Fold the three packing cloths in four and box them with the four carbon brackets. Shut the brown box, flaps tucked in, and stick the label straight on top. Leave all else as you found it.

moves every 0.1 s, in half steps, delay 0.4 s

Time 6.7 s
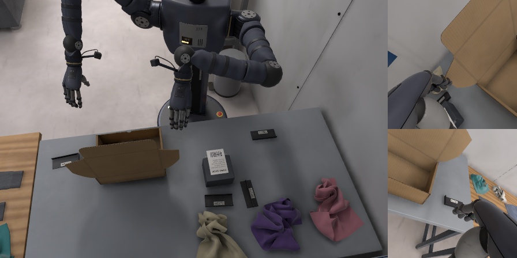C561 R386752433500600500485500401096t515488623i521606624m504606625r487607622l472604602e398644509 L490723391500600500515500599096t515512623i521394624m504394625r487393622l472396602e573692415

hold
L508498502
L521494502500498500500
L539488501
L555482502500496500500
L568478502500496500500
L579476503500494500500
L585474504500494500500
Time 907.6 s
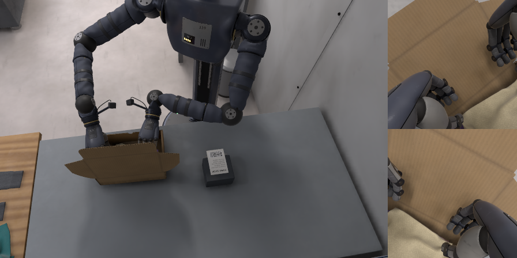C561 R421762367528593477512472405023t515528625i521566625m504566625r487566622l473568609e388720479 L455762371487587453509549587023t515472625i521434625m504434625r487434621l473432609e543732397

hold
hold
hold
R502492501t500491500i500509500m500509500r500509500l500509500 L504496502
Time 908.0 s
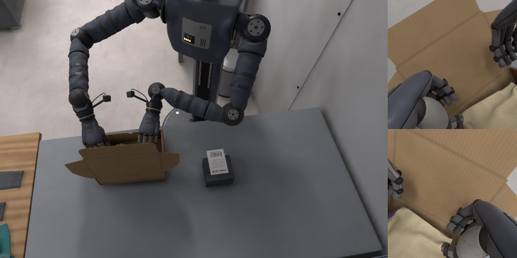C561 R420756371529595485515480403023t515528625i521566625m504566625r487566622l473568609e387716480 L455756375482590460509542590023t515472625i521434625m504434625r487434621l473432609e544732397

R504480500499500502500t500490500r500510500 L507494504
R506464501498502504500 L513492504499502502500
R508454502496504505500l500503500e490474502 L519490507
R510444503495504506500 L522488509499502502500
R511438505496504507500 L524486510499504502500
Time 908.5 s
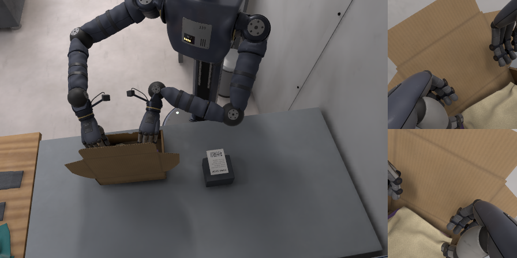C561 R419755372529595486515481403026t515527625i521567625m504568625r487568622l472570609e386715480 L456756376482590460509542590023t515472625i521434625m504434625r487434621l473432609e544732397

R511436505497504505500 L524486510499504502500e523492489
R510434503497504505500 L524486510499502502500
R510436503496504507500 L522486509497502501500
R510436503496504507500 L522486509497504501500
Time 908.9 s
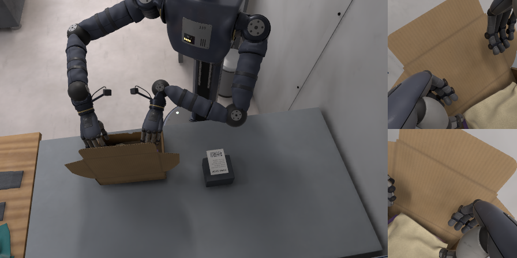C561 R421748372526595484514479403041t515519625i521575625m504575625r487576622l472577609e385711480 L458754377481590460509542590023t515472625i521434625m504434625r487434621l473432609e548732396

R514436498496504507500 L522486511497504501500
R518436491498504508500 L524488510497504501500
R520440483500502509500 L524490510497504501500
R519442478500502509500 L524490510496504503500
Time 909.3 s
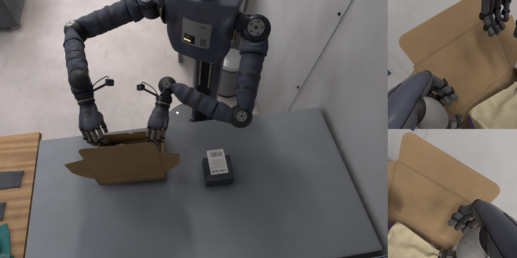C561 R423732372520596480512477403041t515518625i521575625m504575625r487576622l472578609e383706480 L464751379479589459511544589023t515472625i521434625m504434625r487434621l473432609e553731394

R521442475500502509500 L524490510496504503500
R523442476502502510500 L524492510496506500500
R523444476502502510500 L523492511496506500500
R522446473502502510500e519458456 L524490510495506502500
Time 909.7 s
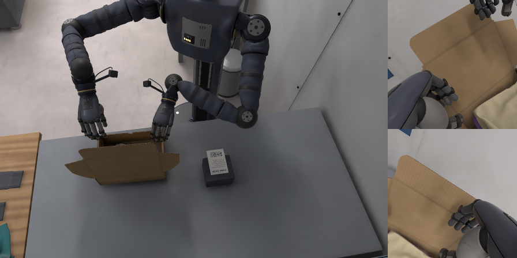C561 R426719371514597478511477403041t515518625i521575625m504575625r487576622l472578609e384701475 L469748381476588458513546588023t515472625i521434625m504434625r487434621l473432609e558730393

R520454463503502508500e526460451 L524492510495506502500e527490495
R519462452504502506500 L526492510496504500500
R515482443503500504500 L524492510496504500500
R509504440504500502500 L522496509
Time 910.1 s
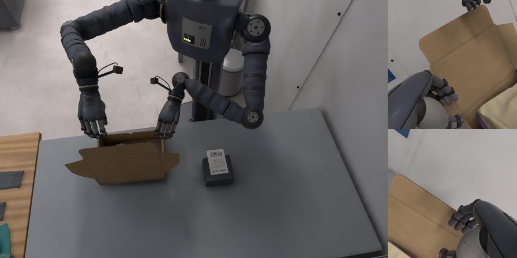C561 R430707366507597479511478403041t515518625i521575625m504575625r487576622l472578609e388695465 L474746383474586456516549586023t515472625i521434625m504434625r487434621l473432609e563730392

R504526451 L519496507497502501500
R503544466 L515498505497502501500
R502552483 L511498505
R502548496500500500500 L505498503498502499500
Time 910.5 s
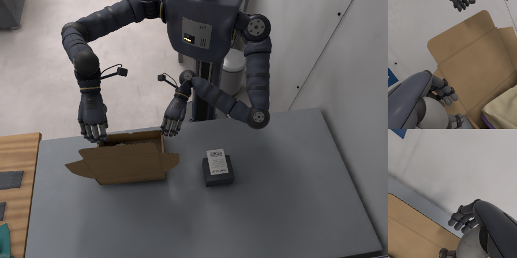C561 R434699356503598482511481402041t515518625i521575625m504575625r487576622l472578609e395688454 L479744385471584454519552583023t515472625i521434625m504434625r487434621l473432609e569729392

R499538502 L504500502
R499528502 L502500501499502502500
R500514500
hold
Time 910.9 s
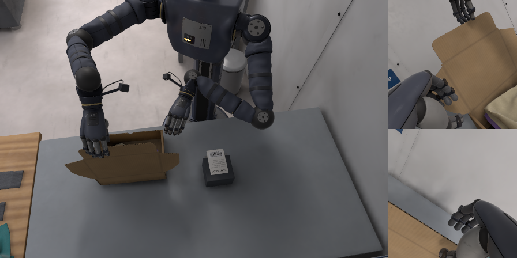C561 R435707348502598483511483402041t515518625i521575625m504575625r487576622l472578609e399691449 L482743386470583453520553582023t515472625i521434625m504434625r487434621l473432609e572728392

hold
hold
hold
hold
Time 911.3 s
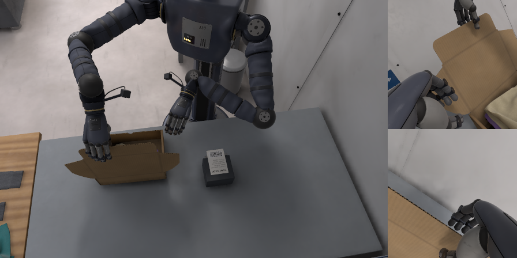C561 R434713348502598483511483402041t515518625i521575625m504575625r487576622l472578609e398694450 L483743387469583453521554582023t515472625i521434625m504434625r487434621l473432609e574728392

R500498500
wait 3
Rt500506500i500496500m500495500r500495500l500494500
hold
Rt500506500i500496500m500495500r500495500l500494500
Rt500505500i500496500m500495500r500495500l500495500
Rt500505500i500496500m500495500r500495500l500495500
Rt500504500i500496500m500495500r500495500l500495500
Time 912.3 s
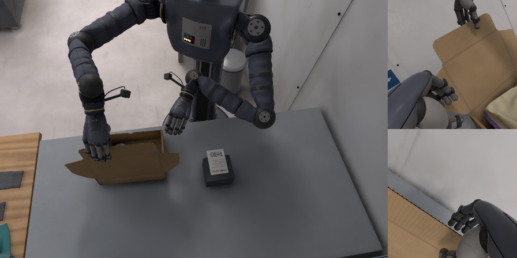C561 R434713348502598483511483402040t515519625i521574625m504574625r487575622l472577609e398694450 L483743387469583453521554582023t515472625i521434625m504434625r487434621l473432609e574728392

Rt500505500i500496500m500495500r500494500l500495500
Rt500505500i500496500m500495500r500494500l500495500
Ri500496500m500495500r500494500l500495500
Rt500505500i500496500m500495500r500494500l500495500
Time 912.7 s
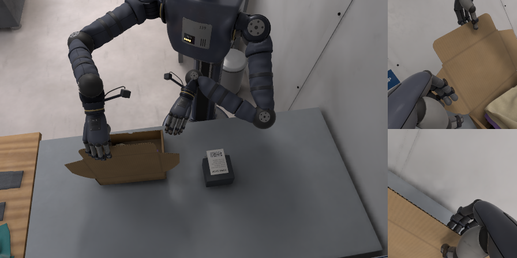C561 R434713348502598483511483402026t515527625i521568625m504567625r487568622l472569609e398694450 L483743387469583453521554582023t515472625i521434625m504434625r487434621l473432609e574728392

Rt500505500i500496500m500495500r500494500l500495500
Rt500505500i500496500m500495500r500494500l501495500
Rt500505500i500496500m500495500r500494500l501495500
Rt500505500i500496500m500495500l500495500
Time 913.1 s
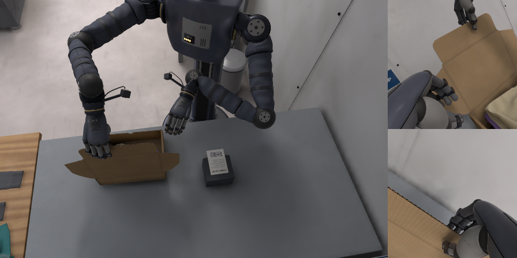C561 R434713348502598483511483402015t515532625i521563625m504561625r487561622l472563609e398694450 L483743387469583453521554582023t515472625i521434625m504434625r487434621l473432609e574728392

Rt500501500i500496500m500496500r501499499
Ri500495500m500499500l500501500
Rt500501499i500495500l501501500
Rt500504499m500499499l501500500
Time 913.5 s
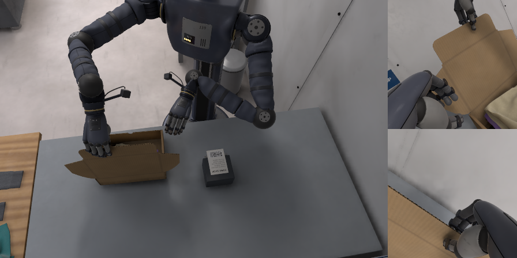C561 R434713348502598483511483402005t515537625i521559625m504555625r487554622l473556609e398694450 L483743387469583453521554582023t515472625i521434625m504434625r487434621l473432609e574728392

Rt501516495i500496498m501495498
Rt503528488i499490494m501492496r500497499
Rt504536482i499485492m501489495r500496498l500498499
Rt504534483m500489494r500495498l500497499
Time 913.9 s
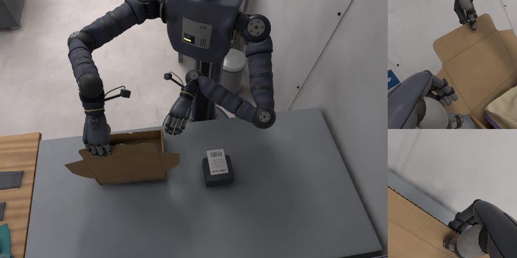C561 R434713348502598483511483402002t515536625i521554625m504553626r488553622l472555609e398694450 L483743387469583453521554582023t515472625i521434625m504434625r487434621l473432609e574728392

Rr501495498
L502500501
Rl501498500
hold
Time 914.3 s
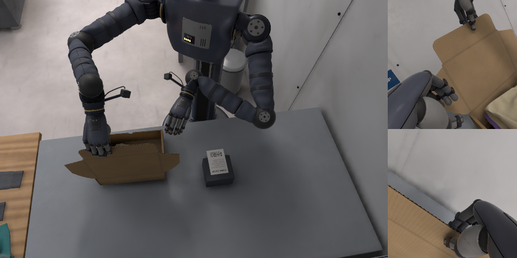C561 R434713348502599483511483402000t515540624i523552624m504552626r487554621l473555609e398694450 L483743387469583453521554582023t515472625i521434625m504434625r487434621l473432609e574728392

Ri492486493
hold
Ri492485492l501498499
hold
hold
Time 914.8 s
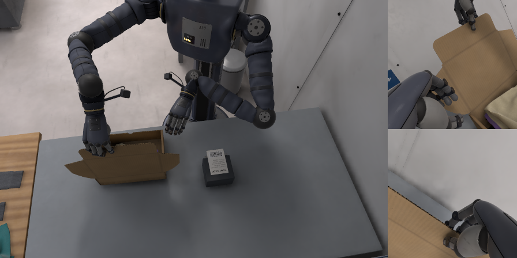C561 R434713348502599483511483402000t516539625i527551624m502551625r488552621l473554609e398694450 L483743387469583453521554582023t515472625i521434625m504434625r487434621l473432609e574728392

Rt505534483m503489494
hold
hold
hold
hold
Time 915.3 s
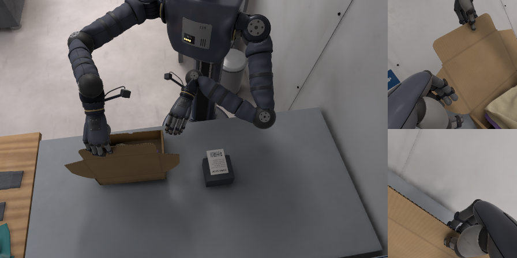C561 R435713348502599483511483402000t515539625i523552624m502552625r488553621l473554609e398694450 L483743387469583453521554582023t515472625i521434625m504434625r487434621l473432609e574728392

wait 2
R501500503497502501500
R500500504496502500500
R498500508492502498500
R497500510489502499500
R499500511486500497500
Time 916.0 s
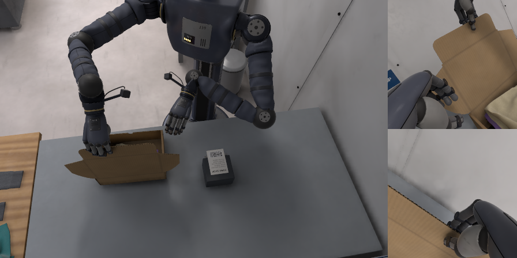C561 R434713348502599483511483402000t515539625i523552624m504552625r488553621l473554609e398694450 L483743387469583453521554582023t515472625i521434625m504434625r487434621l473432609e574728392

R499502511486500497500
R498502513485502499500
R498504513483502498500
R498504513483502498500e484516528
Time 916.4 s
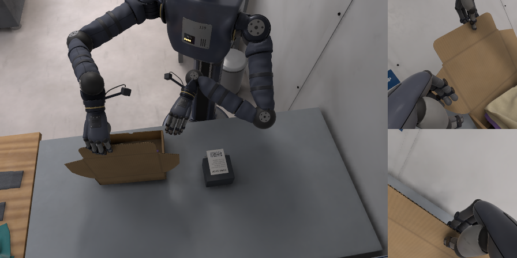C561 R434713349503597477511477403000t515540625i523552624m504552625r488553621l473554609e396696452 L483743387469583453521554582023t515472625i521434625m504434625r487434621l473432609e574728392

R498506513486500497500e484512528
R498506513486500497500
R499508511484502497500t506533483r501495498l502497498
R497510510484502497500
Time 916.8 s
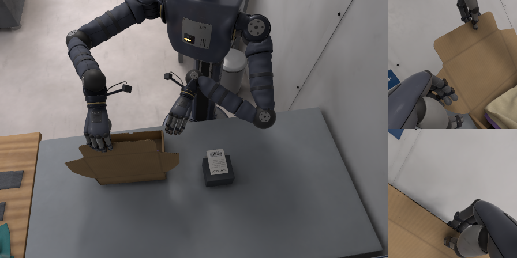C561 R434713352504594466511465407000t515540625i523552624m504552625r488553621l473555609e393700458 L483743387469583453521554582023t515472625i521434625m504434625r487434621l473432609e574728392

R499512511486502497500
R500512509485502499500
R498514508486502497500l502497499
R499516506486502497500
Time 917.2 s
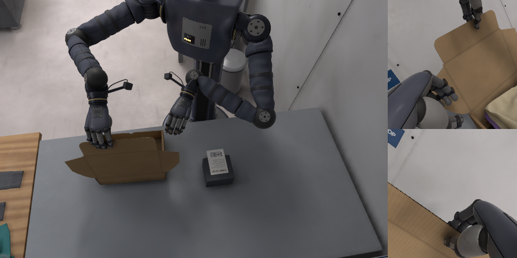C561 R434714354505589455510455411000t515540624i523552624m504552625r488553621l473556609e390703464 L483743387469583453521554582023t515472625i521434625m504434625r487434621l473432609e574728392

R499516506487502498500
R501516503492502498500
R500516500495502497500
hold
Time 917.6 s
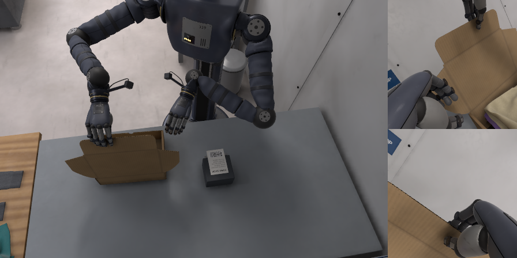C561 R433714356506584446510445417000t516540624i523552625m504552626r488553622l474557609e388707469 L483743387469583453521554582023t515472625i521434625m504434625r487434621l473432609e574728392

hold
hold
hold
R501516498496502498500
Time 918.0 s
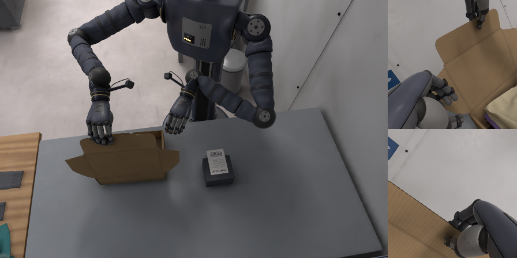C561 R433714357507580440510440421000t516540624i523553625m504552626r488554622l474557609e388710472 L483743387469583453521554582023t515472625i521434625m504434625r487434621l473432609e574728392

R499518502492502498500t506531484r500493497
R500520504490502497500
R501520503490502497500
R500522500491502496500
R500522500491502496500
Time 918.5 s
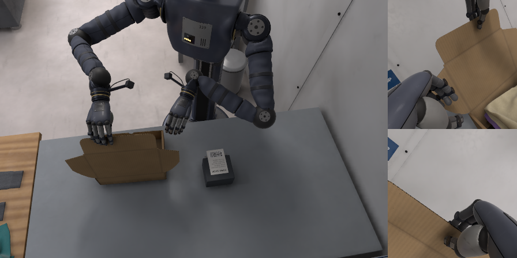C561 R433714357507579439510439422000t516540624i523553625m504552626r488554622l474557609e388711473 L483743387469583453521554582023t515472625i521434625m504434625r487434621l473432609e574728392

R500524500490502497500t507531485m501487493r502492496
R500526500490502497500
R500528500491502496500
R501528498491502496500
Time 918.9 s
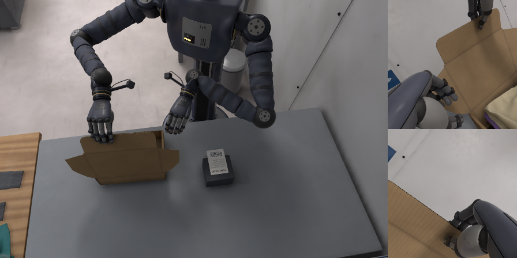C561 R433715359508574433509432427000t515540624i523553625m504552626r487554622l474558609e388715476 L483743387469583453521554582023t515472625i521434625m504434625r487434621l473432609e574728392

R501530498493504496500
R502530496493504496500
hold
R502522492
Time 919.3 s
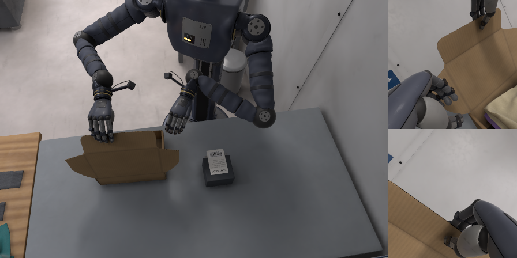C561 R433715360508568427509427432000t516541624i523553625m504552626r488554622l474558609e389720480 L483743387469583453521554581023t515472625i521434625m504434625r487434621l473432609e574728392

Ri497482491r500494497l501498499
R501518494
Ri498483492
Ri501487495l500499499
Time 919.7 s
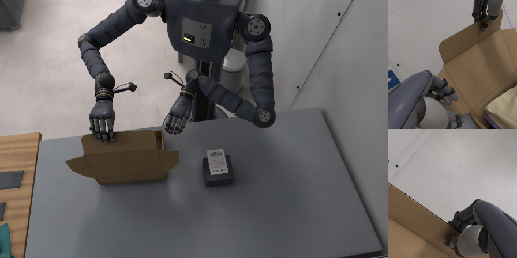C561 R433717361508562422508422438000t516541624i523553625m505552626r488553621l474555609e391726482 L483743387469583453521554582023t515472625i521434625m504434625r487434621l473432609e574728392

hold
R500518496501500498500
R501518498497500496500t506530485i500485493r501493497l500499500
R500520500495502497500
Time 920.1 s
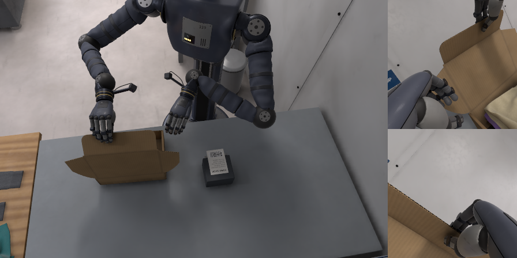C561 R433717361508562422508422438000t516541624i518553624m505552626r487553621l474555608e391726482 L483743387469583453521554582023t515472625i521434625m504434625r487434621l473432609e574728392

R501522503493502496500
R501524503489502495500
R500528504488502497500
R500528504487502496500
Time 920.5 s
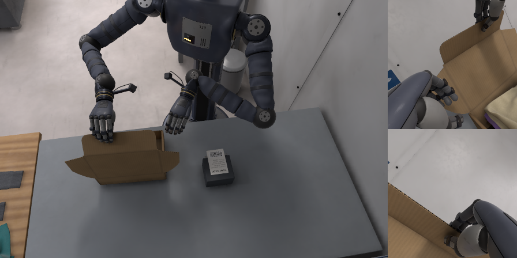C561 R433718361509561421508421440000t516541624i520553625m505553626r487553621l474556608e391727483 L483743387469583453521554582023t515472625i521434625m504434625r487434621l473432609e574728392

R500530504487500496500
R501530503487500496500i501486494m500486492l499501500
R501530503487502496500
R502528501487502494500
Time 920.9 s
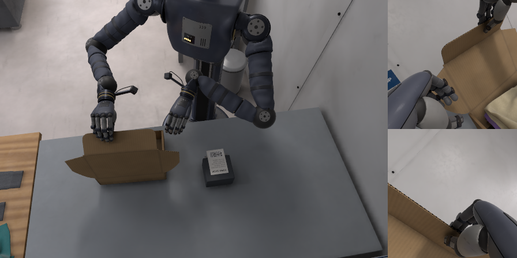C561 R433719363509552415507415448000t516541624i518553625m505553626r487553621l474555608e395735487 L483743387469583453521554582023t515472625i521434625m504434625r487434621l473432609e574728392

R502528501487500496500t505530485m496487493
R502528501487500496500
R500528500488502497500
R499526497488502497500m501485492
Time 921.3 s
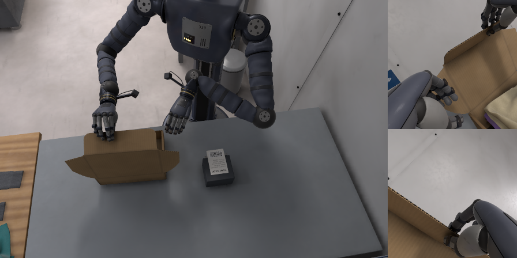C561 R432722365510542410506409459000t516541624i520552625m509553626r487552621l473556608e404746491 L483743387469583453521554582023t515472625i521434625m504434625r487434621l473432609e574728392

R499526497487500496500
R500528496487500496500
R500528496487502496500
R499528493487502496500e567528490
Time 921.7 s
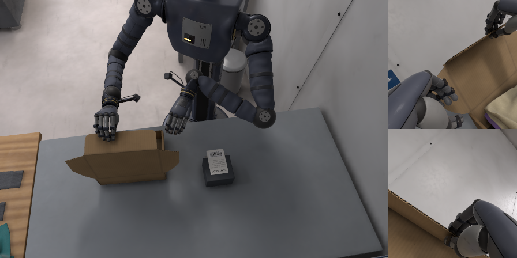C561 R433725366511531406504405469000t515541624i519553625m503553626r487552621l473556608e415755494 L483743387469583453521554582023t515472625i521434625m504434625r487434621l473432609e574728392

R500530491488502497500e562522488
R500530491491500496500e551516487
R500528491491500496500e541512489
R500526491495502496500
